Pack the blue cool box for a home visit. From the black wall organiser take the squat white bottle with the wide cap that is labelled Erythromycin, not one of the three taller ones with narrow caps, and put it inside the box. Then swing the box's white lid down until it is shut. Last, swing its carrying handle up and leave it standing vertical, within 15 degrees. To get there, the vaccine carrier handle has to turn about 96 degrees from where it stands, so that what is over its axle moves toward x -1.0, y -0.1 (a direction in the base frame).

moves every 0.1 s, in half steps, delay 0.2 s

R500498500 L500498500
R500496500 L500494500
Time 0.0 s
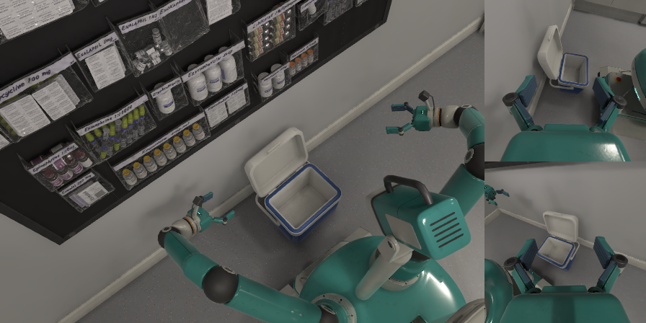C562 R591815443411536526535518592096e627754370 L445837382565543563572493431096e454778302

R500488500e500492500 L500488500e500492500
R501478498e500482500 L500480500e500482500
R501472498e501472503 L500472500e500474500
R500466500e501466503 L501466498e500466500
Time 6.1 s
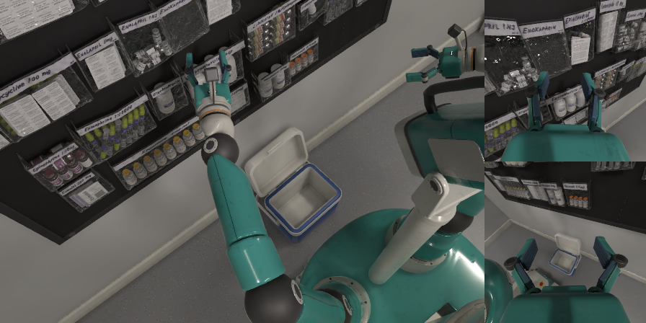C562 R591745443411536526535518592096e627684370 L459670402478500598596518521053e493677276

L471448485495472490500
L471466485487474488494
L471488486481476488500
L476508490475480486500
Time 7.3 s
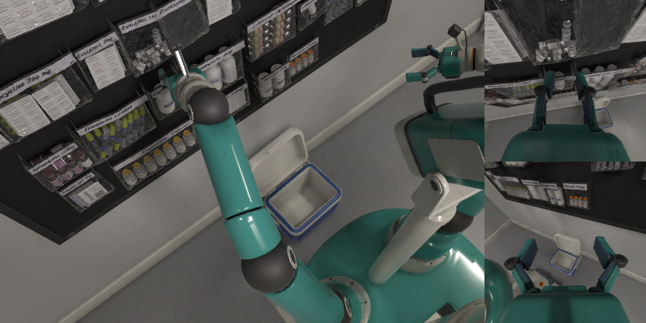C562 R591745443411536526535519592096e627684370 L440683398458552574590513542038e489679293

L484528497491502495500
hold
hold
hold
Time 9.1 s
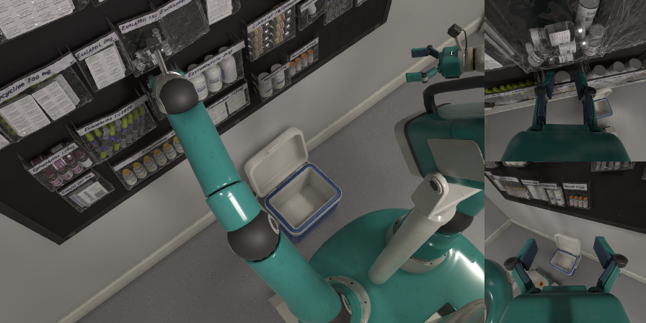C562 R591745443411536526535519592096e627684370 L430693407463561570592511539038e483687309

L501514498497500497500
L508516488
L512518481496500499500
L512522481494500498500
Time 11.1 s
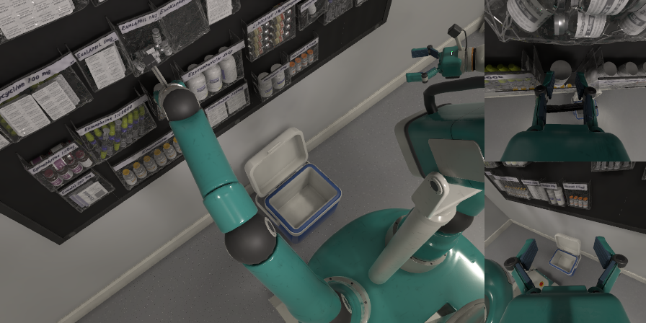C562 R591745443411536526535519592096e627684370 L430706407461565565585497553042e483685306

L487512502494490513500
L487514508498498508500
L486518510499500504500
L484524510499500504500
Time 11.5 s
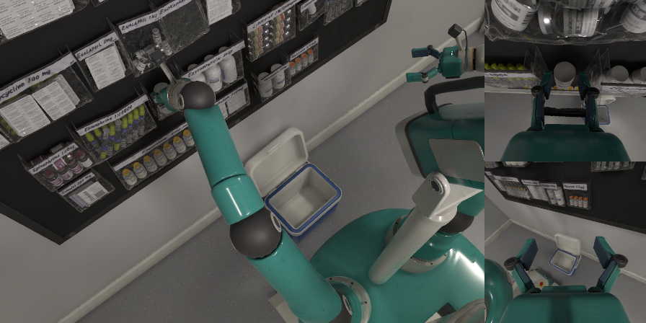C562 R591745443411536526535519592096e627684370 L428707408448563558580510560045e485686309

L484528512
L481530513499502502500
L481526513
L484520512499502502460
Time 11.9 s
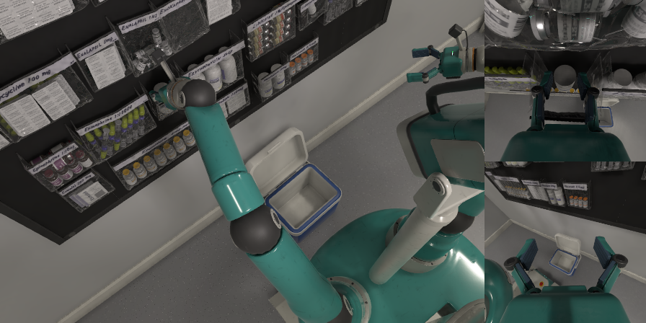C562 R591745443411536526535518592096e627684370 L427709409448563558579511560045e484687311

L485520508499502502460
L488516505501500504460
hold
L496506499502500501460
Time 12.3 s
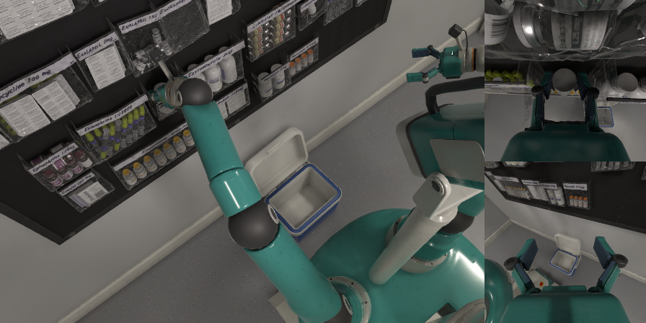C562 R591745443411536526535519592096e627684370 L426711411448564557580512559043e483688313

hold
hold
hold
hold
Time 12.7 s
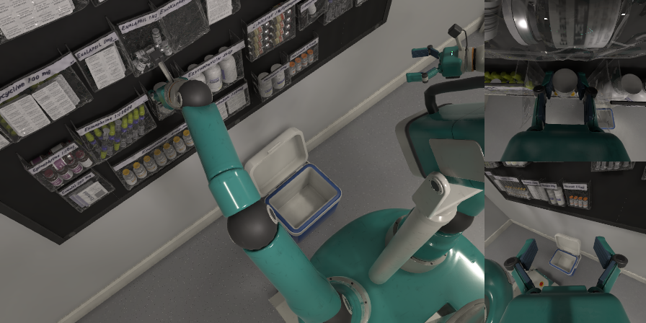C562 R591745443411536526535519592096e627684370 L425711412448562558580511559040e483688313

hold
L499494496501500503500
L504482495505500504500
L509468492508502507500
L514460488512502508500
L516458484517502512500
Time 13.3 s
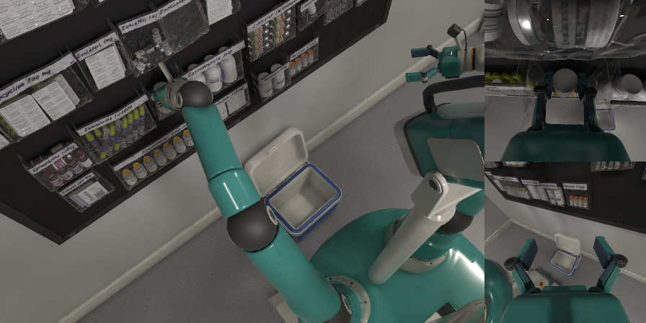C562 R591745443411536526535519592096e627684370 L426709411447559560580511559040e484687310

L519458481520502515500
L522456476522504516500
L527452473520504515500
L527446473515502511500
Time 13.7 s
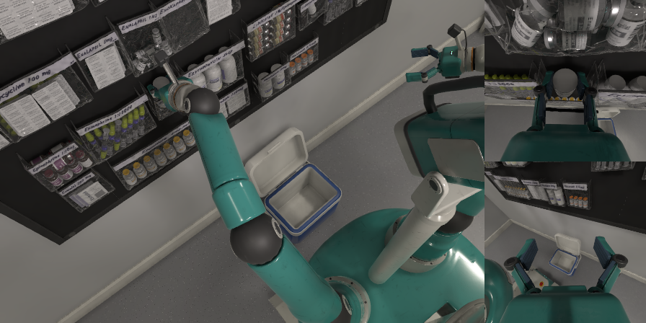C562 R591745443411536526535519592096e627684370 L429701408443547567579511560040e486682300

L526442477510502507500
L526438477507502504500
L527436473505502504500
L534446471501502503500
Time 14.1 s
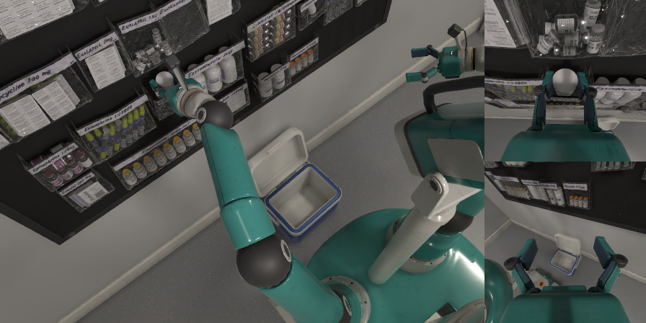C562 R591745443411536526535519592096e627684370 L434690403441534573580511559040e490679292

L543464472498506499500
L557508478494514498500
L569550488492522499500
L573574500490526499500
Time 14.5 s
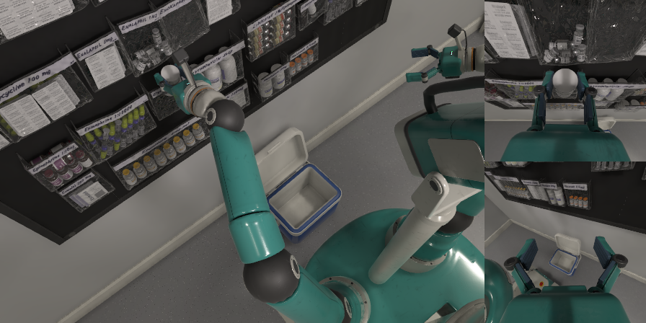C562 R591745443411536526535519592096e627684370 L442681397443533575582511556040e493677284

L570580510488526498500
L566582517488526498500
L562584522487526500500
L559586525487524500500
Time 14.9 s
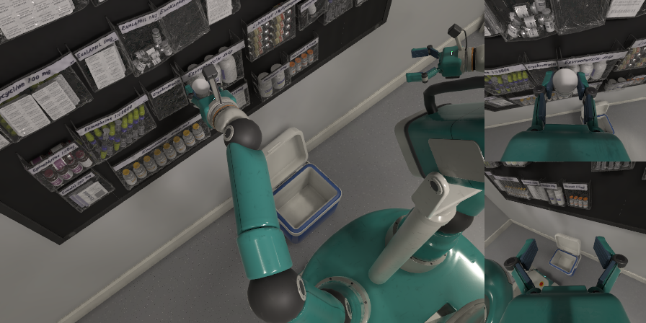C562 R591745443411536526535519592096e627684370 L458697398458540582591515539040e494677279

L556586528488524498500
L555586530488526498500
L554588530490526499500
L553586532490524497500
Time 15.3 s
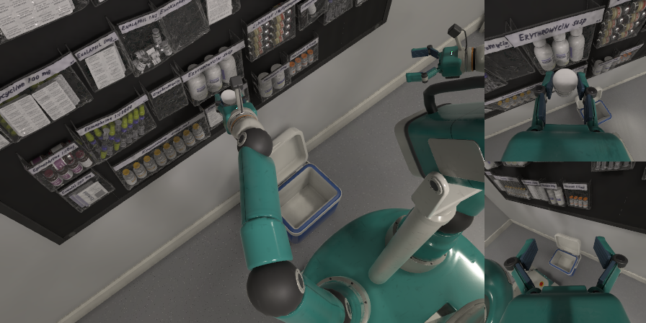C562 R591745443411536526535518592096e627684370 L473719405477548584597517517040e493677285

L553586532490524497500
L551586531490524497500
L552588529490524497500
L552588527490522497500
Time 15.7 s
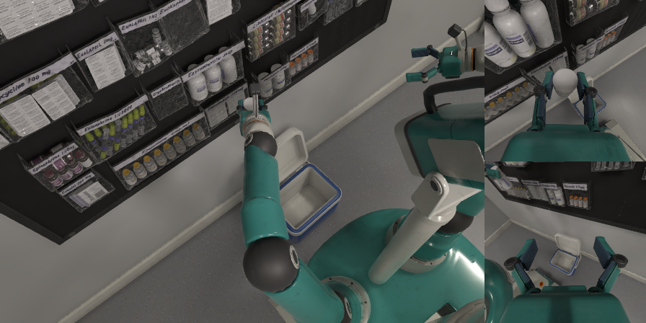C562 R591745443411536526535518592096e627684370 L483737411491554584599516500040e491679297

L552586527490522497500
L551588525491524495500
L552588523493524496500
L552588523494522494500
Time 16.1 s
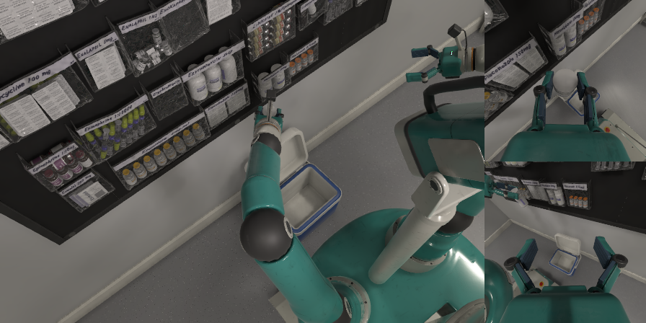C562 R591745443411536526535518592096e627684370 L494757417507560579597513481040e489685311

L552588521494522494500
L553588517493522496500
L552586514493522496500
L555586513495524494500
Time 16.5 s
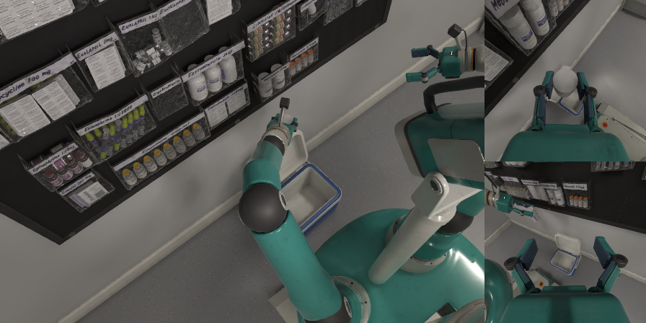C562 R591745443411536526535518592096e627684370 L506777422523564573593507464040e488694327

L553588511495524494500
L554588509495522496500
L554586507497522497500
L554584507498522499500
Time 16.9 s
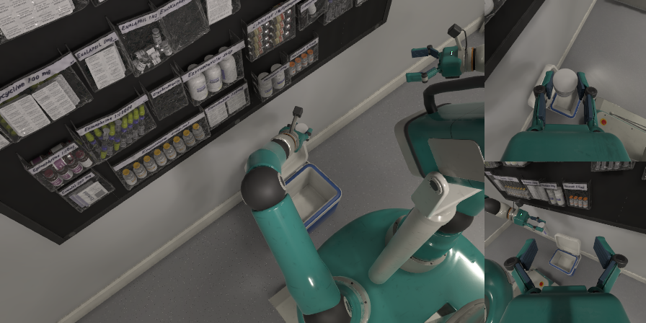C562 R591745443411536526535518592096e627684370 L520800425540566564584502446040e489707341

L551578506498520499500
L541560503498516499500
L527540500500512500500
L513518498
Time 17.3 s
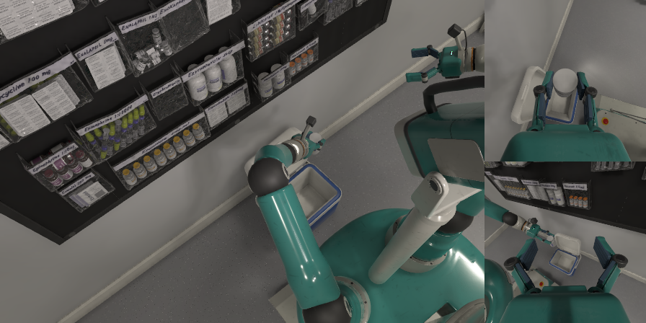C562 R591745443411536526535519592096e627684370 L530816427549567556576500435040e492721352

L504504499
hold
hold
hold
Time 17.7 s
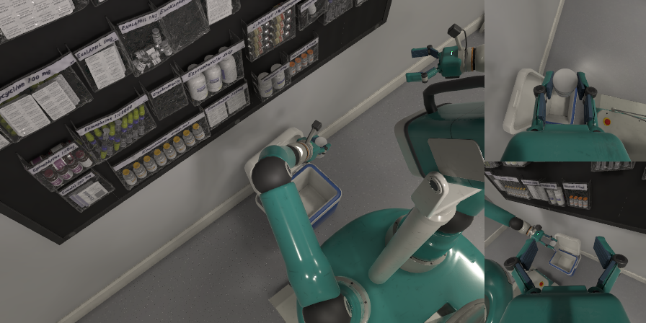C562 R591745443411536526535519592096e627684370 L532820427551567555573500432040e492723353

hold
R501502498 L500500500
R501508498e500512500 L500508500e500510500
R500516500e500522500 L501516498e500520500
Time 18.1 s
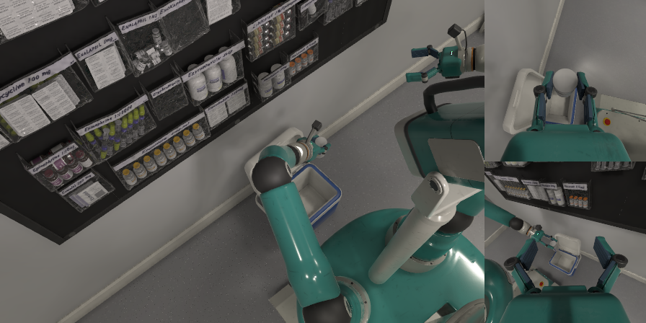C562 R591745443411536526535518592096e627684370 L532820427551567555573500432040e492724353

R500524500e500528500 L501522498e500526500
R500530500e500534500 L500528500e500532500
R503536499e500540500 L500538500e500540500
R500542500e501542503 L500544500e499546502
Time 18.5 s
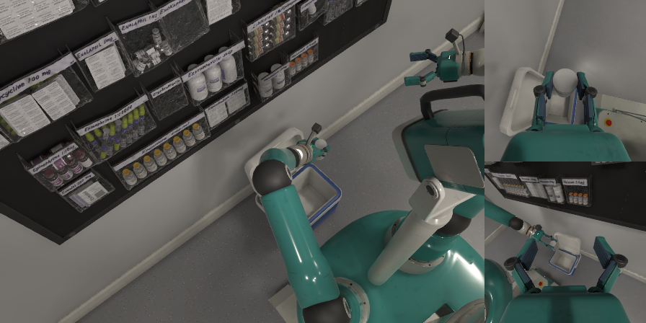C562 R591751443411536526535518592096e627690370 L532826427551567555573500432040e492729353

R500548500e503542505 L500548500e499548504
R501544498e501542503 L500542500e499544502
R501540498e500542500 L500540500e500542500
R501540498e500542500 L501540498e500542500
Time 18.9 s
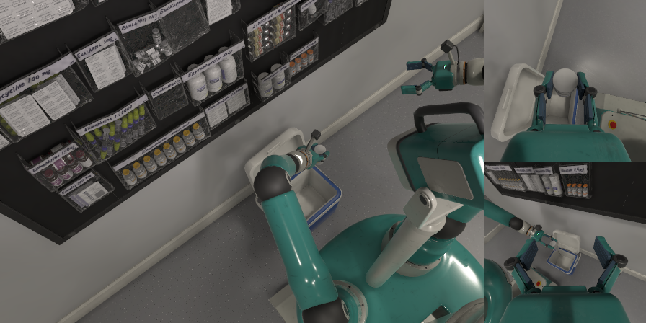C562 R591761443411536526535519592096e627699371 L532837427551567555573500432040e492740354

R500540500e500542500 L501540498e500542500
R500538500e500542500 L500538500e500542500
R501538498e500542500 L500538500e500542500
R501536498e500540500 L500536500e500540500
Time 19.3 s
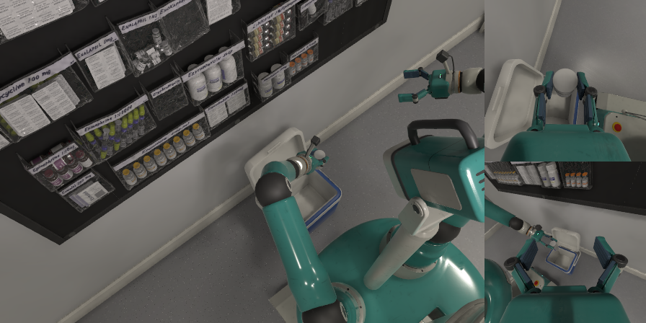C562 R591771443411536526535519592096e627709371 L532846427551567555573500432040e492749354

R500534500e500538500 L501534498e500538500
R500534500e500538500 L501534498e500538500
R503538499e500540500 L500538500e500542500
R501538498e500542500 L500538500e500542500
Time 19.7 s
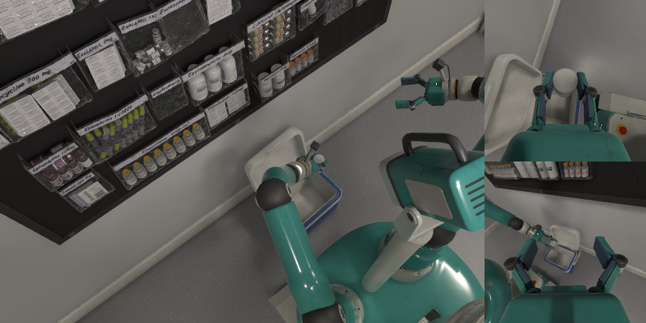C562 R591779443411536526535519592096e627717370 L532855427551567555573500432040e492758354

R500540500e500542500 L500540500e500542500
R500538500e500542500 L500538500e500542500
R500540500e500542500 L500540500e500542500
R501536498e500540500 L500536500e500540500
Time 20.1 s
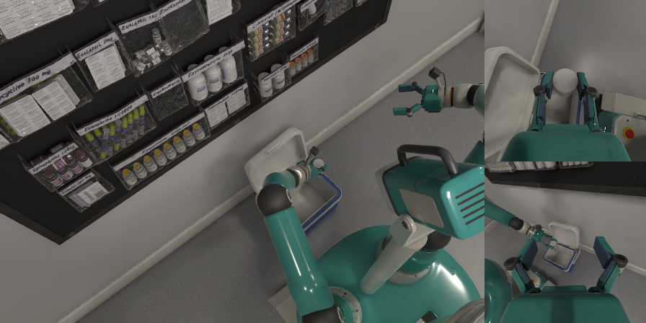C562 R591789443411536526535519592096e627727371 L532864427551567555573500432040e492767354

R501538498e500540500 L500538500e500540500
R500538500e500540500 L501536498e500540500
R500538500e500542500 L501538498e500540500
R500538500e500542500 L500538500e500542500
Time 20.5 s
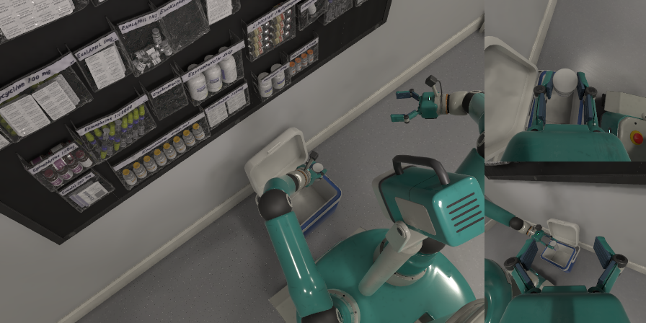C562 R591798443411536526535519592096e627736370 L532874427551567555573500432040e492776354

R503538499e500542500 L500538500e500542500
R500540500e500542500 L500540500e500542500
R500540500e499542502 L500540500e500544500
R500538500e500540500 L500538500e500540500
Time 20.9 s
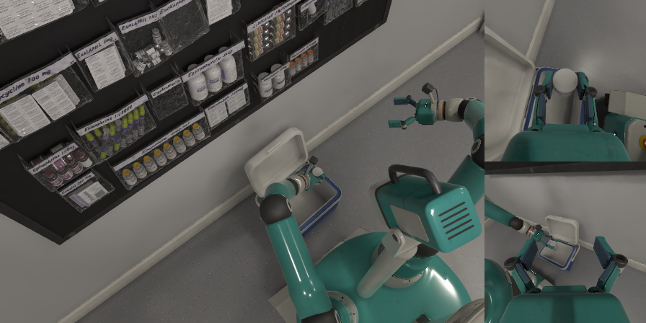C562 R591807443411536526535518592096e627745370 L532883427551567555573500432040e492786354

R501534498e500540500 L500534500e500538500
R501536498e500540500 L500536500e500540500
R500538500e500540500 L501538498e500540500
R500538500e500540500 L501538498e500540500
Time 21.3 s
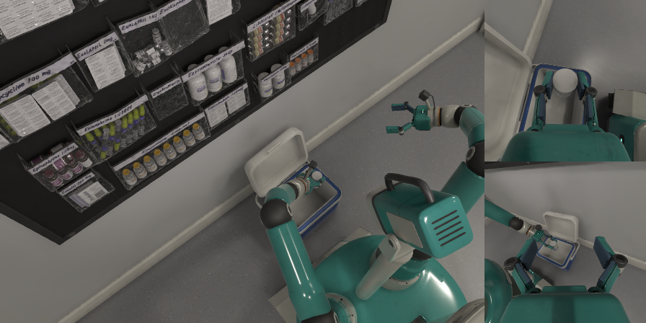C562 R591816443411536526535519592096e627754370 L532892427551567555573500432040e492794354

R500534500e500540500 L500534500e500538500
R501528498e499538496 L500528500e501534498
R501520498e497530495 L500518500e501526496
R500512500e499520497 L500512500e501516498
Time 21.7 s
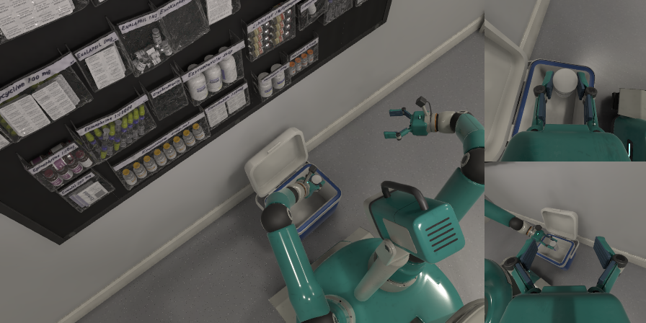C562 R591824443411536526535519592096e627763370 L532900427551567555573500432040e492803353

hold
hold
L500516506
L502540513
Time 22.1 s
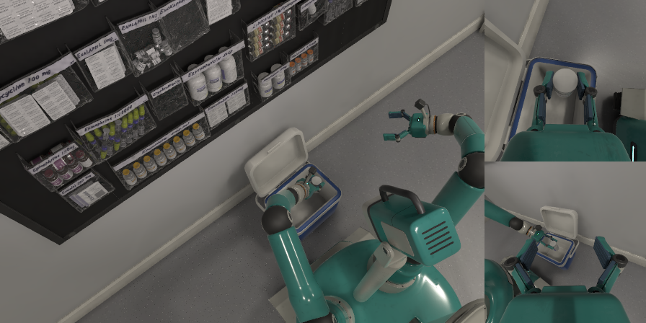C562 R591826443411536526535518592096e627765369 L532901427551567555573500432040e492805353

L504560520
L505572525
L504580527
L503582524
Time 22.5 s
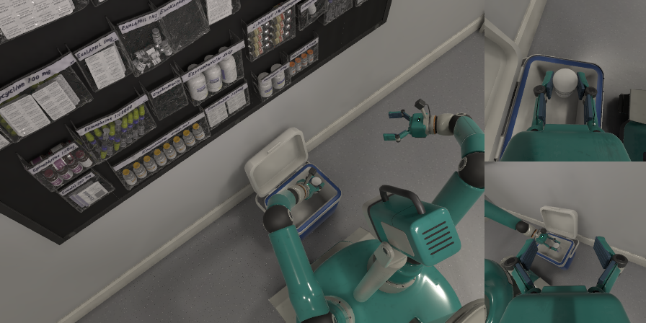C562 R591826443411536526535518592096e627765370 L533914431551567554573500432040e493817358

L501582515
L499580508
L499576504
L499570502
